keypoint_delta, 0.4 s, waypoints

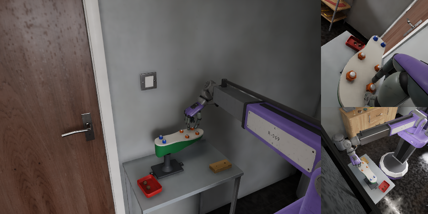R 159 549 963, 0 100 0, -94 0 -35, 8, tips 15 29 122, 15 69 123, 6 36 87, -8 32 78, -18 32 70. Base. Camera 755, -1 41 91, 100 2 0

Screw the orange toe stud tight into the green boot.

R500500500493500498506500502t500505500i501494499m500500500r500500500l500500500 B500500500
